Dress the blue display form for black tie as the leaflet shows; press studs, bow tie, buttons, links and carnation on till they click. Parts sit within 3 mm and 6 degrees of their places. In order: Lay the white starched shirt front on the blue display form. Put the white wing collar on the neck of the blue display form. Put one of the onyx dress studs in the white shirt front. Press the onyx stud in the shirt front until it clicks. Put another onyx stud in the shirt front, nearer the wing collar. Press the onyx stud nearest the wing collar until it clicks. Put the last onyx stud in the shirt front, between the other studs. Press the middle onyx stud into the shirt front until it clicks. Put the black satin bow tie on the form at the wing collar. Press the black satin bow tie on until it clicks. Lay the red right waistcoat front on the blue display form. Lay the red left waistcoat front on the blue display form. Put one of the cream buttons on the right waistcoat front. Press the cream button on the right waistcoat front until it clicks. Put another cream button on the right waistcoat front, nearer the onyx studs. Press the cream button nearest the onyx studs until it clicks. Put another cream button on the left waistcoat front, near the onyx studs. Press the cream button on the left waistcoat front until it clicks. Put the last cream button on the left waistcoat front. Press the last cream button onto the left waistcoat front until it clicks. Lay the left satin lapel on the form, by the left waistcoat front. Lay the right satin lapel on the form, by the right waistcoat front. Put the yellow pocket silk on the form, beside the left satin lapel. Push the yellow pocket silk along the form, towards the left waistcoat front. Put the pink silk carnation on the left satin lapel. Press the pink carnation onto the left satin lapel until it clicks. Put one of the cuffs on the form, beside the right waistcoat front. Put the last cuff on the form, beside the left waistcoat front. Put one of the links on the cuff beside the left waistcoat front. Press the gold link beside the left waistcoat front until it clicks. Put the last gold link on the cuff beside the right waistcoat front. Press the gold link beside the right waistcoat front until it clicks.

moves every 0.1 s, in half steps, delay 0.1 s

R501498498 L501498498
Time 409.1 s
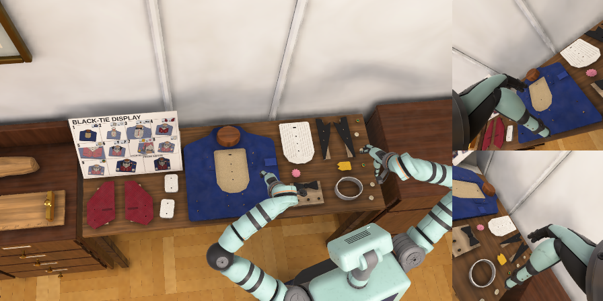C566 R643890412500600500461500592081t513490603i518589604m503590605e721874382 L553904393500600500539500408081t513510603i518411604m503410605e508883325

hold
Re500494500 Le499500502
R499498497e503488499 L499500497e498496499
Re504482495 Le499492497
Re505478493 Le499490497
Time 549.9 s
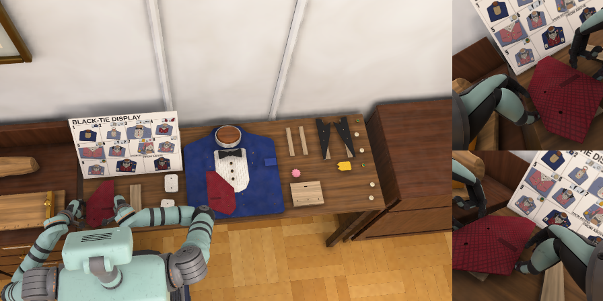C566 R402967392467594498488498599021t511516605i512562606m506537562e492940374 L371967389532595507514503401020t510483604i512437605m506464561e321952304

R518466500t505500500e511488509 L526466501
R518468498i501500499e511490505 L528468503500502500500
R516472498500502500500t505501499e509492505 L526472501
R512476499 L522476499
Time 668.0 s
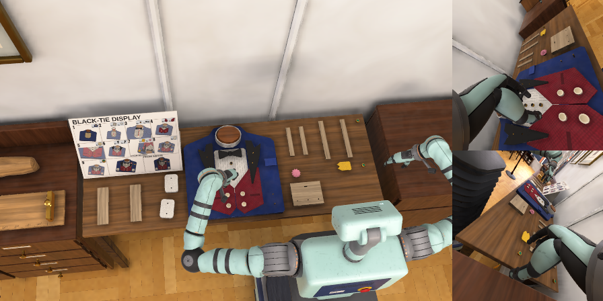C566 R686940430500600499400500509041t513503604i512576605m506536563e741904366 L518939410500600500428500430021t513484605i513438606m506464562e484922330

hold
L516500502500498500500t500501500i500498500
L531504506500494500500t500507500i500492500
L543506508500490500500t500509500i500490500
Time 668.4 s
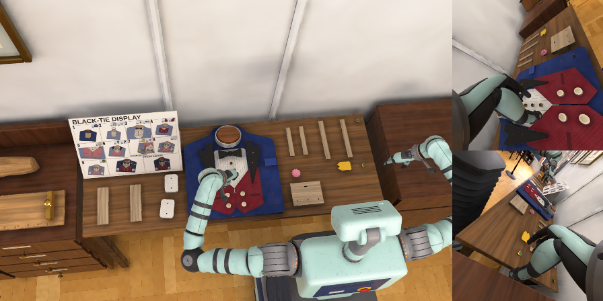C566 R686940430500600499400500509041t513503604i512576605m506536563e741904366 L519939411500600500429500430021t513484605i513438606m506464562e484922331

L555508511502488500500
L571512515502486500500e518524535
L582514519500484498500e524528546
L590514520500482498500e527528554
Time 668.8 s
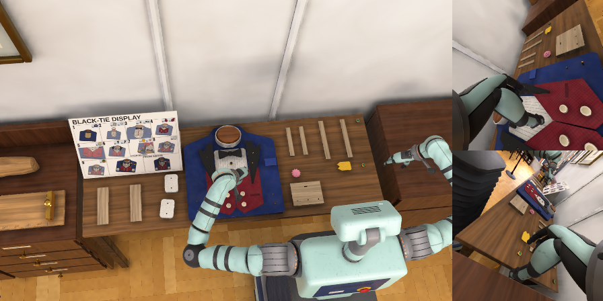C566 R686940430500600499400500509041t513503604i512576605m506536563e741904366 L531942414500600500435500424034t512493605i513428606m506464562e487925336

L594516520502480500500e535530559
L596518523502480500500e542532564
L596516523502482498500e552532567
L596516521502480498500e560534566
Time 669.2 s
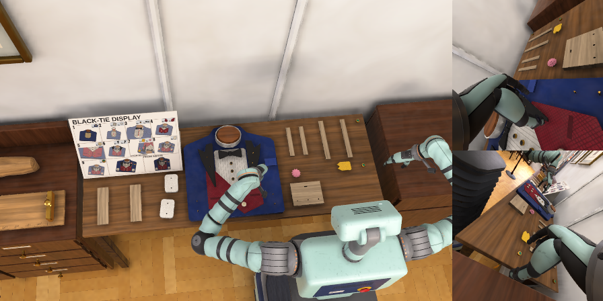C566 R686940430500600499400500509041t513503604i512576605m506536563e741904366 L551946419500600500447500415035t513493605i513428606m506464562e494931349

L596516521502480498500e568532565
L598516523502480498500e577530562
L596518521502480500500e583528559
L596518521500482500500e588526554
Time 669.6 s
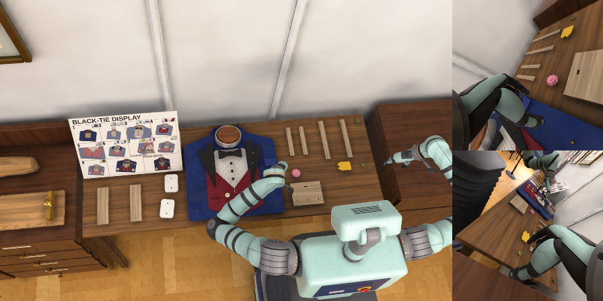C566 R686940430500600499400500509041t513503604i512576605m506536563e741904366 L573951424500600501461501408035t513493605i513428606m506464562e509938364

L596518523500482498500
L594516522502480500500
L594516520502480500500
L594518520502480500500
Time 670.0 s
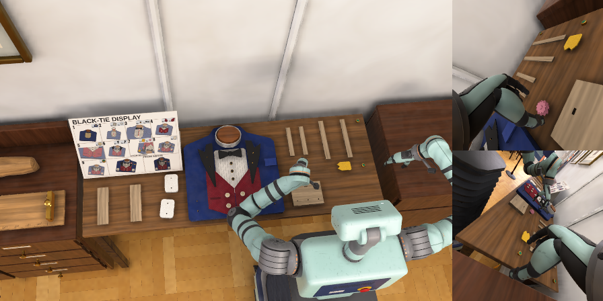C566 R686940430500600499400500509041t513503604i512576605m506536563e741904366 L595955430500600501475501403035t513493605i513428606m506464562e529942375

L594518520502480500500e586488533
L592518520502482498500e578472538
L586516519502482498500e579474528
L578514518500484498500
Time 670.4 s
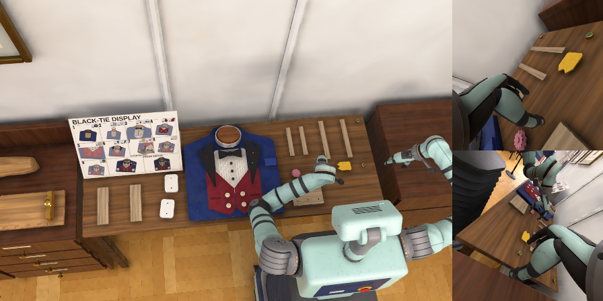C566 R686940430500600499400500509041t513503604i512576605m506536563e741904366 L616959435500600502489501401035t513493605i513428606m506464562e548940382

L573512516500486498500
L563512514502486500500e562464520
L555510511502488500500e546450530
L547508510500490498500e541452526
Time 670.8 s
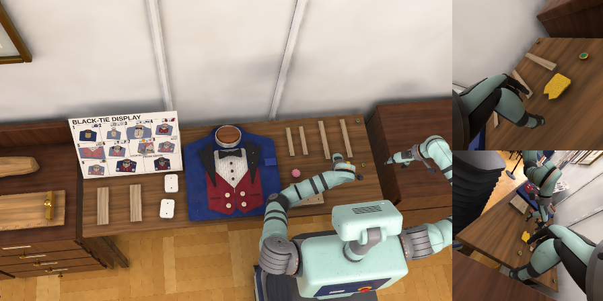C566 R686940430500600499400500509041t513503604i512576605m506536563e741904366 L631962439500600501500501400035t513493605i513428606m506464562e565934386

L537508509500492498500e540460517
L529504506500494498500e533468510
L520500505500494498500e527474508
L510498501e515480506
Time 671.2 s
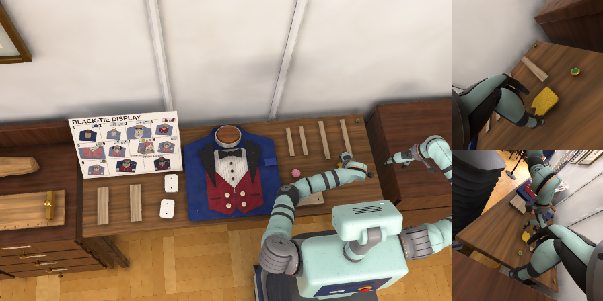C566 R686940430500600499400500509041t513503604i512576605m506536563e741904366 L642965441499600502508502400035t513493605i513428606m506464562e573926390

L504498499e507484507
L500498498e503486508
L498496500500500500500e501488506
Le501492504
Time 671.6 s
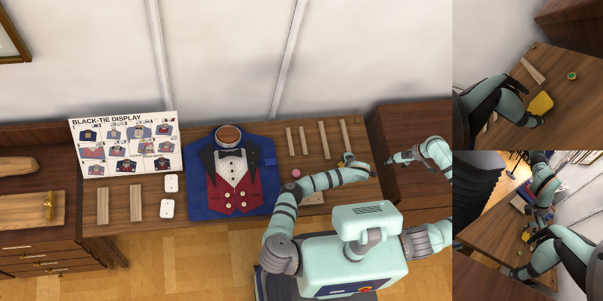C566 R686940430500600499400500509041t513503604i512576605m506536563e741904366 L644965442500600502509502400035t513493605i513428606m506464562e575922392

hold
hold
hold
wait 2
L494496497
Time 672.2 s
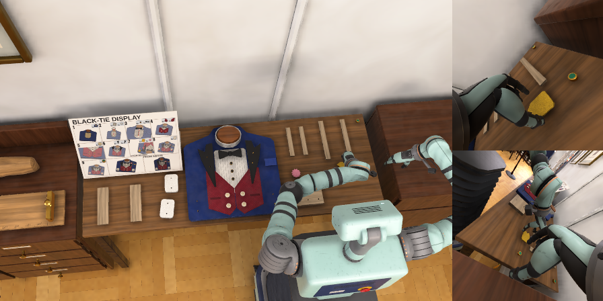C566 R686940430500600499400500509041t513503604i512576605m506536563e741904366 L644965442500600502509502400035t513493605i513428606m506464562e575921392

hold
hold
hold
L499506496
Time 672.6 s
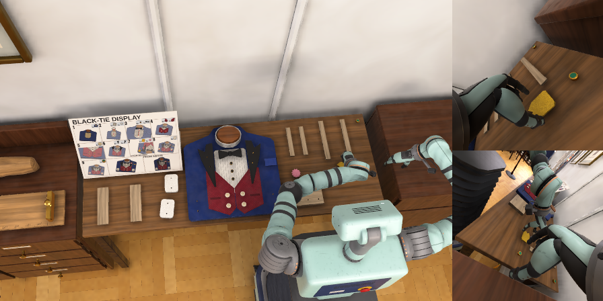C566 R686940430500600499400500509041t513503604i512576605m506536563e741904366 L643965442500600502509502400035t513493605i513428606m506464562e574921393

L497514496500498500500e502496502
L496516497e501490504
L496512499e501490504
L498510498e502490502
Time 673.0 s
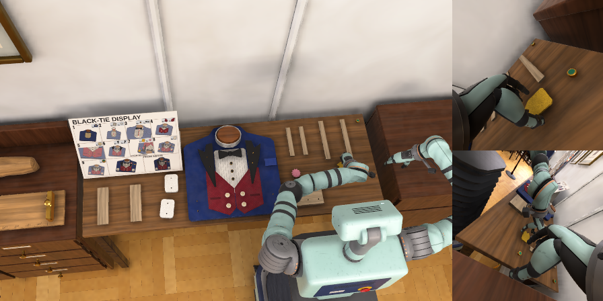C566 R686940430500600499400500509041t513503604i512576605m506536563e741904366 L643968442499600502510502401035t513493605i513428606m506464562e574921393

L499508496e502492502
Le501490504
L496498497
Le501486506
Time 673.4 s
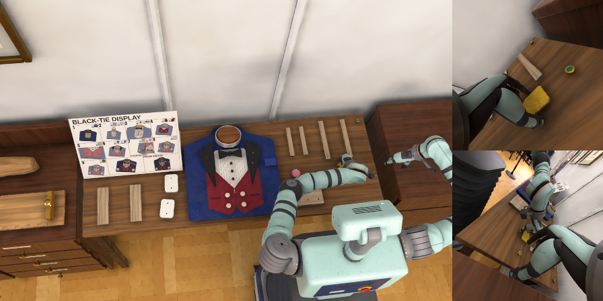C566 R686940430500600499400500509041t513503604i512576605m506536563e741904366 L643970442499600502510502401035t513493605i513428606m506464562e574919394

hold
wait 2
Lt500495500i500503500
hold
Lt500495500
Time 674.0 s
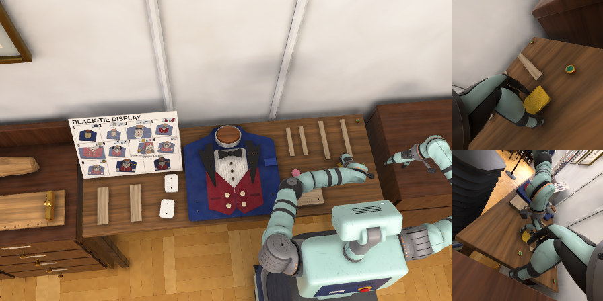C566 R686940430500600499400500509041t513503604i512576605m506536563e741904366 L643971442499600502510502401035t513493605i513428606m506464562e574917395

Lt500496500i500503500
Lt500496500i500504500
hold
Lt500496500i500505500
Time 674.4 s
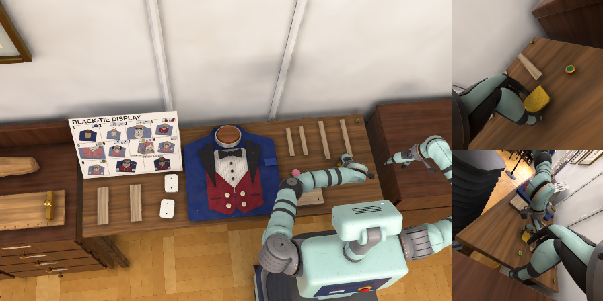C566 R686940430500600499400500509041t513503604i512576605m506536563e741904366 L643971442499600502510502401026t513486605i513433606m506464562e574917395

Lt500496500i500505500
Lt500499500i500503500
Lt500497499i500505499
Lt500493499i500507499m500500498
Lm500500497
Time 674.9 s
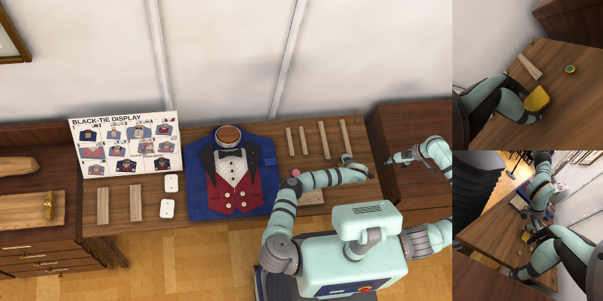C566 R686940430500600499400500509041t513503604i512576605m506536563e741904366 L643971442499600502510502401023t513485605i513436606m506464562e574917395

Lt501491499i501507499
Lm500500497
L498490498i501508499m500500497e503486504
L498478498t500493499e500470512
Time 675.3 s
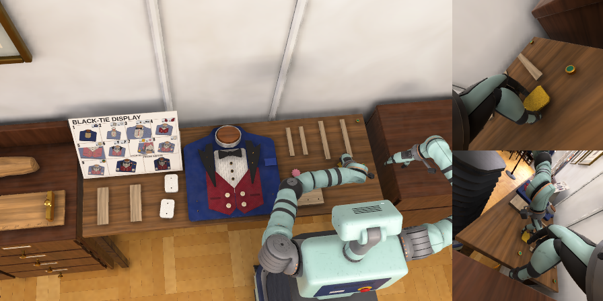C566 R686940430500600499400500509041t513503604i512576605m506536563e741904366 L643971442499600502510502401022t513484605i513436606m506464559e574917395

L488470500500506500500e484468518
L471466504500516500500m500500498e455476520
L453464508500524500500e431482519
L438468508500530500500e415484517
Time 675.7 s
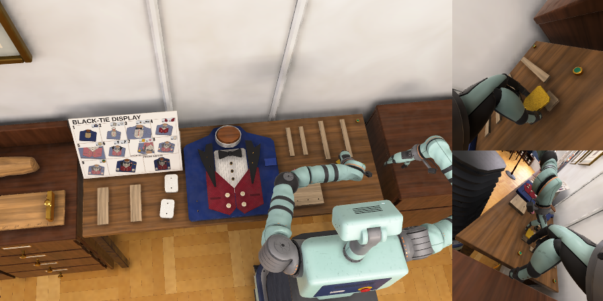C566 R686940430500600499400500509041t513503604i512576605m506536563e741904366 L639964443500600502502502400022t513485605i513436606m506464556e569911398

L434476508500534500500e410494508
L436486510498536500500m500499499e415502499
L436492512498536500500
L436496510500536500500
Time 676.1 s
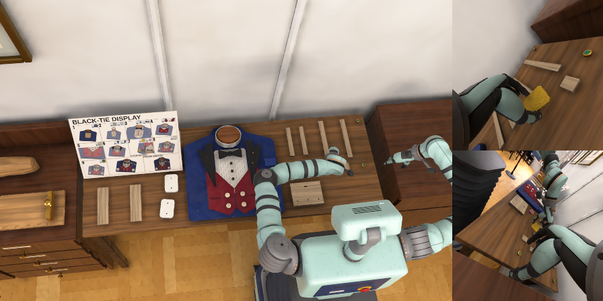C566 R686940430500600499400500509041t513503604i512576605m506536563e741904366 L625960445500600502476502403022t513485605i513436606m506463555e549910401

L436496510500534500500
L434496512500534500500
L434496512500534500500
L434498512498534500500
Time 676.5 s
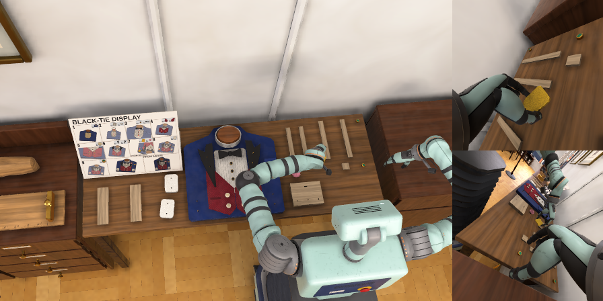C566 R686940430500600499400500509041t513503604i512576605m506536563e741904366 L611960448501600503451503413023t513485605i513436606m506463554e532908398

L434498510498536500500
L436498510500536500500
L436498512500534500500
L436496512500534500500
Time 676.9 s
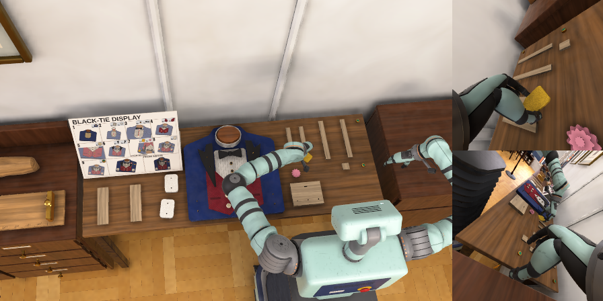C566 R686940430500600499400500509041t513503604i512576605m506536563e741904366 L597960451501600502430502429023t513485605i513436606m506463554e520905394

L434496510500536500500
L434498510500536500500
L436498510500536500500
L436498510500536500500
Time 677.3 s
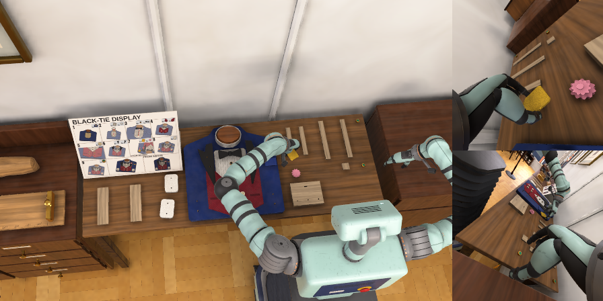C566 R686940430500600499400500509041t513503604i512576605m506536563e741904366 L583960454502600502413502450023t513485605i513436606m506463554e513904390

L438500510500534500500
L440502510500532500500
L447506507500530500500
L455506506500526502500
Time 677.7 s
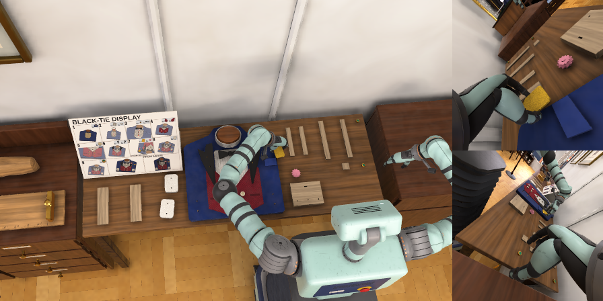C566 R686940430500600499400500509041t513503604i512576605m506536563e741904366 L571961456503600501404503471023t513485605i513436606m506463554e512907388

L463506505500520502500
L471504502500516500500
L482502500500510500500
L490500499
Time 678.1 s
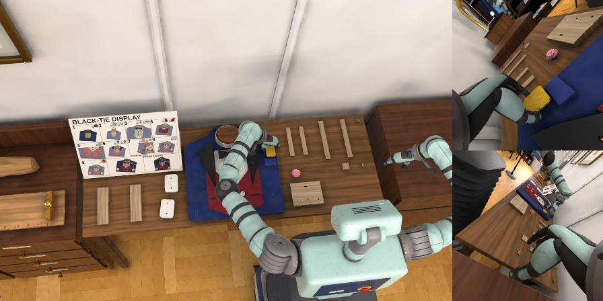C566 R686940430500600499400500509041t513503604i512576605m506536563e741904366 L562963458503600500401503488023t513485605i513436606m506463554e514909389

hold
L498498498500500502500
hold
hold
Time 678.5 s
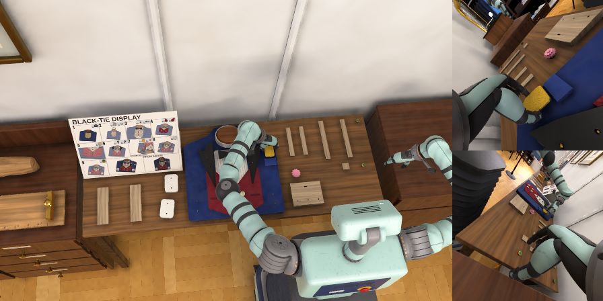C566 R686940430500600499400500509041t513503604i512576605m506536563e741904366 L561963458502600500401502489023t513485605i513436606m506463554e515909390

L498496498
hold
L500498498
L500504500498500500500
L500508500498500502500
L500508498
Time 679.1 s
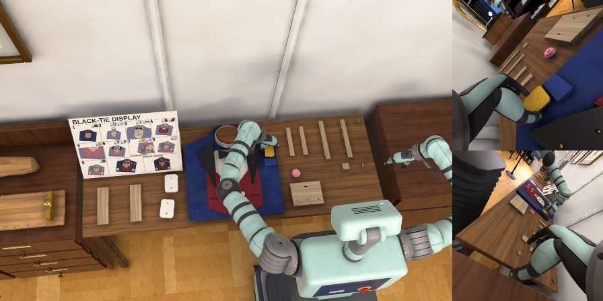C566 R686940430500600499400500509041t513503604i512576605m506536563e741904366 L562964458502600499401502489023t513485605i513436606m506463554e516909390

L498506498
L498506498
hold
L498500498
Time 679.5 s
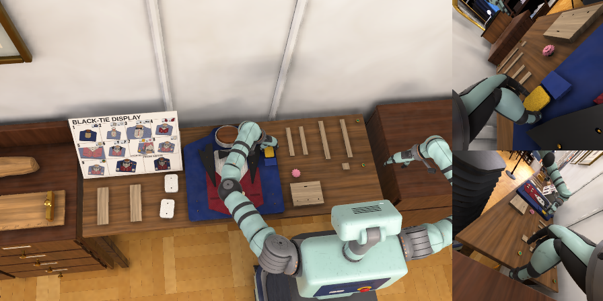C566 R686940430500600499400500509041t513503604i512576605m506536563e741904366 L562966458501600499401501489023t513485605i513436606m506463554e517910390

L498500498
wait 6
Lt500494499i501506499
Lt500498500i500502500
Lt500501500i500499500
Lt500502500i500499500
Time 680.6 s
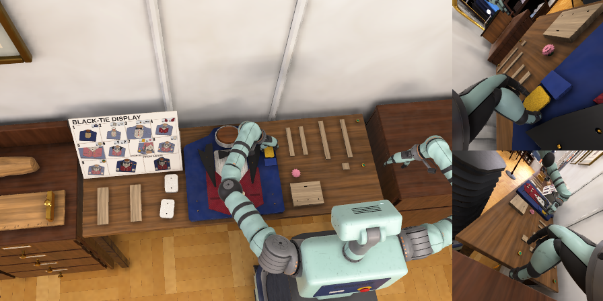C566 R686940430500600499400500509041t513503604i512576605m506536563e741904366 L562966459501600499401501489023t513485605i513436606m506463554e517910391

Lt500502500i500498500
Lt500503500i500498500
Lt500506500i500495500m500500501
Lt500507500i500497500m500501504
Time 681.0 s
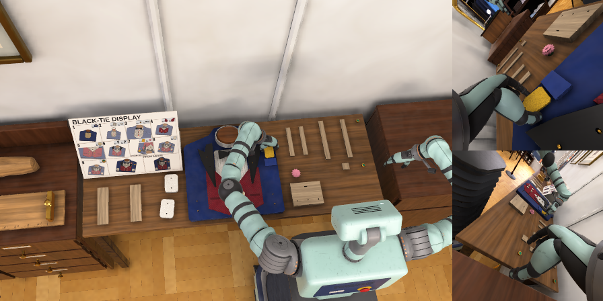C566 R686940430500600499400500509041t513503604i512576605m506536563e741904366 L562966459501600499401501489026t513486605i513434606m506463554e517910391

Lm500500505
Lt500504500m500500505
L498496498m500500504
L500486500m500500503
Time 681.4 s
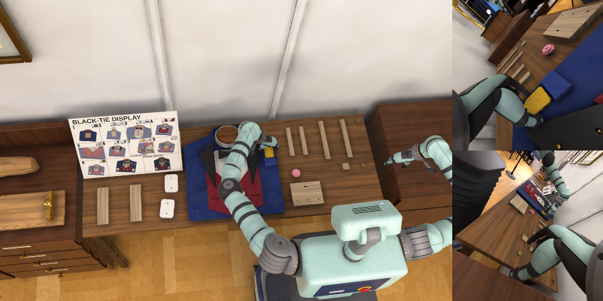C566 R686940430500600499400500509041t513503604i512576605m506536563e741904366 L562966459501600499401501489032t512492605i513431606m506463559e517910391

L505474505
L516478520t501500500
L526490534t500498500
L528498534
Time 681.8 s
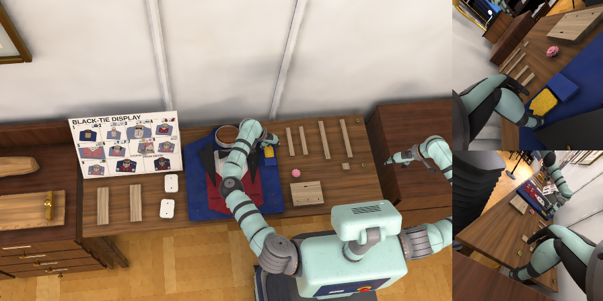C566 R686940430500600499400500509041t513503604i512576605m506536563e741904366 L563963460501600499401501488034t512493605i513431606m506463562e519909393

L523502527m500500501
L512506514
L502512502
L498508498
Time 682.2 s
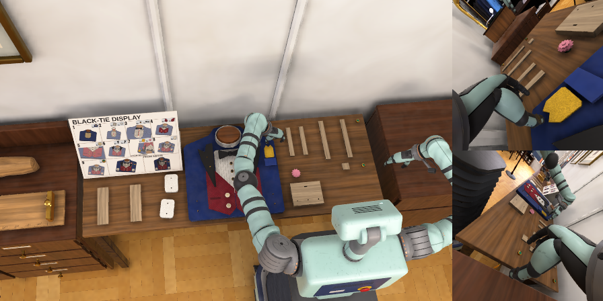C566 R686940430500600499400500509041t513503604i512576605m506536563e741904366 L568964467501600498401501489032t513491605i513431606m506463562e531908398

L497502496
hold
hold
hold
